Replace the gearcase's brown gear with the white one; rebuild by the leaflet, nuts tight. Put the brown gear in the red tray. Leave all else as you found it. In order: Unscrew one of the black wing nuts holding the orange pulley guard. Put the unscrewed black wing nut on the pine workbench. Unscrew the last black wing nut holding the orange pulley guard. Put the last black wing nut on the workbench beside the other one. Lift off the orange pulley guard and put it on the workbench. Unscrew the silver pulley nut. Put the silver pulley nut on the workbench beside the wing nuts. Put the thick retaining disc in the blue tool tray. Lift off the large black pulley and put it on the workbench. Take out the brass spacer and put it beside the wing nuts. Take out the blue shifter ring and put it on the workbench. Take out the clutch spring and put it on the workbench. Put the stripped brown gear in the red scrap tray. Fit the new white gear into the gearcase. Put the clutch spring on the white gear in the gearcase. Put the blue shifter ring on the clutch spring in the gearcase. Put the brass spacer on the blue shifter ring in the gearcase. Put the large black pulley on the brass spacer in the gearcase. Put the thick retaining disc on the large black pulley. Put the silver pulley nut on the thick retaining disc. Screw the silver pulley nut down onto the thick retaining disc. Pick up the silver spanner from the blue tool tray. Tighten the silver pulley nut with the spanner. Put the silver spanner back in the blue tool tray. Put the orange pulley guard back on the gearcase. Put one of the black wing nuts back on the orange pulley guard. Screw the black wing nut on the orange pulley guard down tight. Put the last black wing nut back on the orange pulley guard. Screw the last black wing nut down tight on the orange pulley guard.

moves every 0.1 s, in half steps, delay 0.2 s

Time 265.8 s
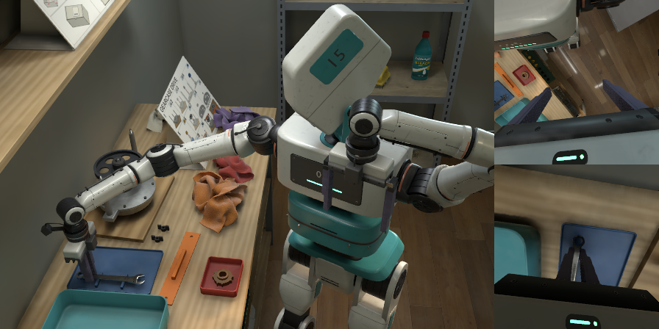C537 R364827544501600499514501599016e424750588 L548721489500600500584500445128e620672475

hold
R500502500
R500500500
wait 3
R500500500500500500515
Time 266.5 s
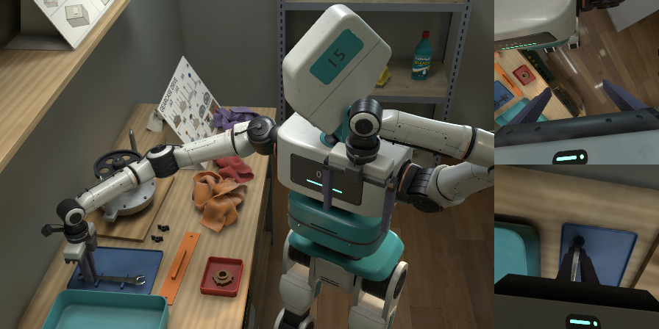C537 R364827544501600499514501599016e424750588 L548722489500600500584500445128e620672475

hold
hold
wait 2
R500482500
R502458501502500501495
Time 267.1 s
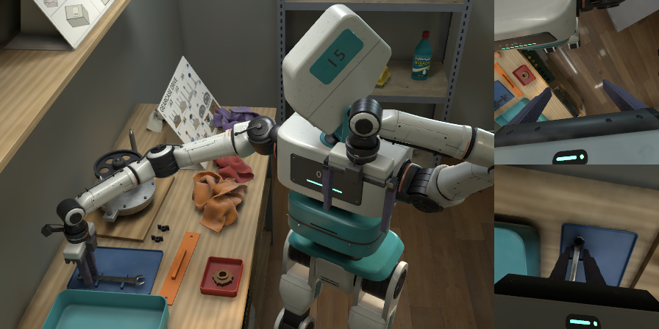C537 R364827544501600499514501599031e424750588 L548722489500600500584500445128e620672475

R513444505502510501500
R529442508500522500500
R551460511498536499500
R571482514499550497500
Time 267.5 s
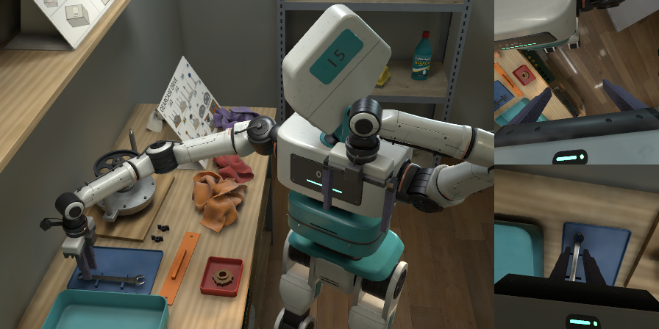C537 R366818544500600500519500598026e423747595 L548722489500600500584500445128e620672474

R585500516501560498500
R590506516501564498500
R592510516499564496500
R591510518499564496500
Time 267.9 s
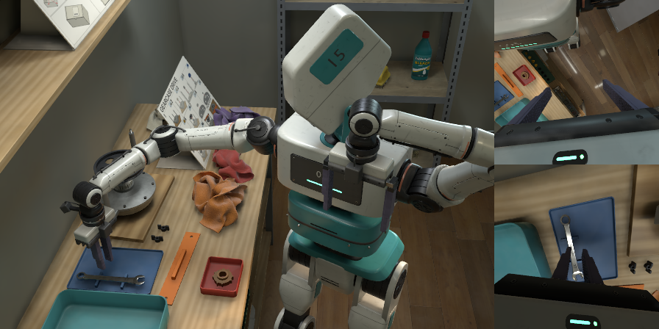C537 R381814547499600499555501584026e426743611 L548722489500600500584500445128e619672474

R591510518499564497500
R592510516499564497500
R592510516499564497500
R592510516499566497500
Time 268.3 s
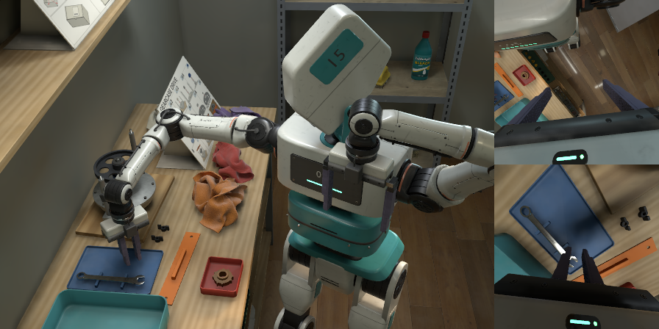C537 R401816551499600499588502548026e429736622 L548722489500600500584500445128e619672474

R589510518499564497500
R585510516501560496500
R568506512501550496500
R547504510501536498500
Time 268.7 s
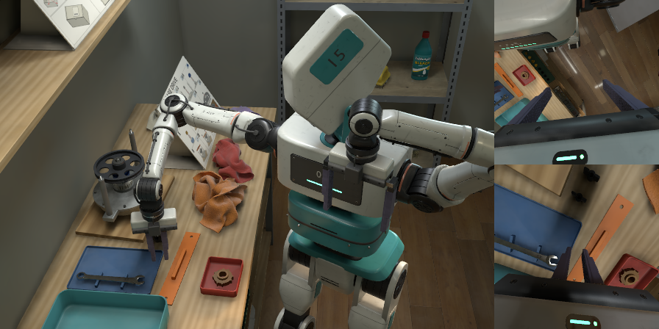C537 R421818555498600499600502502026e432729628 L548722489500600500584500445128e619672474

R528504505499520497500
hold
hold
hold
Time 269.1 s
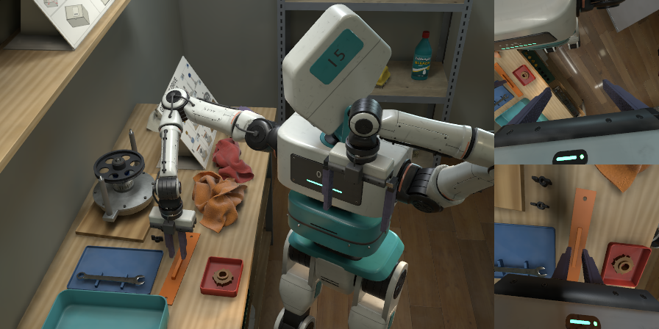C537 R430819557499600499598500479026e433727629 L548722489500600500584500445128e620672475

hold
hold
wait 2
R499500497
hold
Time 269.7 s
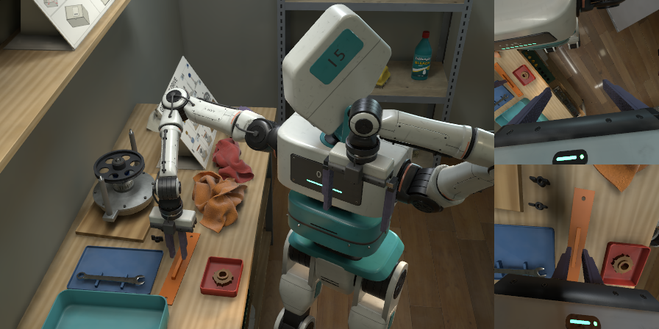C537 R430819557500600499598500479026e433727629 L548722489500600500584500445128e620672475

hold
hold
R498522499502500501500
R496544499502502501500
R496546499
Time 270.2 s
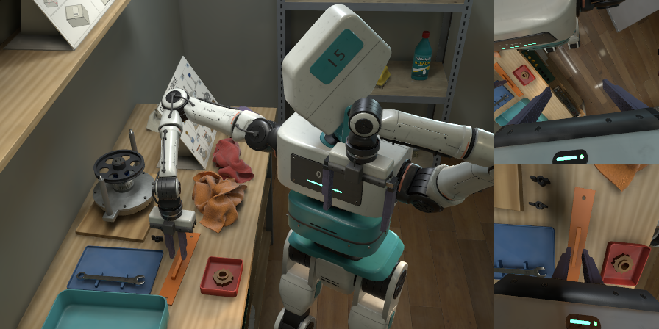C537 R430819556500600499598500479026e432729628 L548721489500600500584500445128e620672475

R498534499
R500518500
hold
R500500500
